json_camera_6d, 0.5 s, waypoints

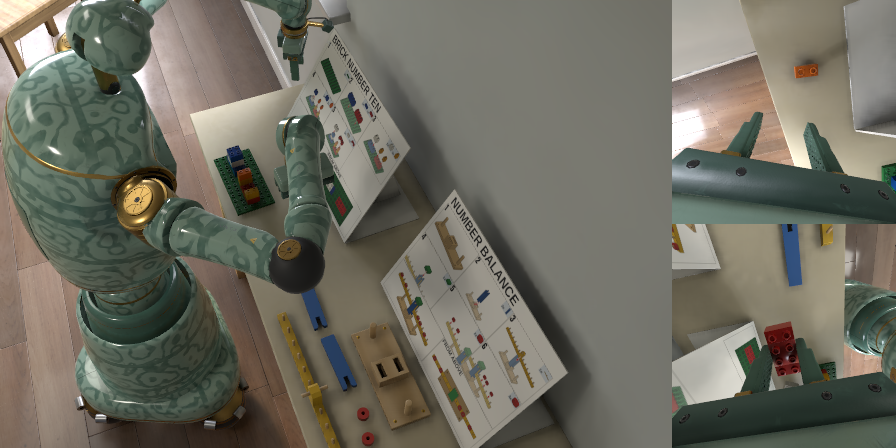R -61 -40 1511, 2 59 81, -92 33 -22, 31. L -103 -418 1931, 1 59 81, -15 80 -58, 55. Base. Camera 1374, -2 -60 -80
{"right": {"position": [-0.061, -0.040, 1.511], "rotation": [0.392, 0.736, -0.552, -0.920, 0.329, -0.215], "gripper": 0.031}, "left": {"position": [-0.103, -0.418, 1.931], "rotation": [0.989, 0.110, -0.096, -0.145, 0.798, -0.585], "gripper": 0.055}, "base": [0.000, 0.000, 0.000]}

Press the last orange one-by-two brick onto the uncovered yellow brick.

{"right": {"position": [-0.060, -0.039, 1.511], "rotation": [0.388, 0.734, -0.557, -0.921, 0.326, -0.213], "gripper": 0.000}, "left": {"position": [-0.045, -0.383, 1.938], "rotation": [0.988, -0.137, 0.068, 0.151, 0.797, -0.585], "gripper": 0.055}, "base": [0.000, 0.000, 0.000]}
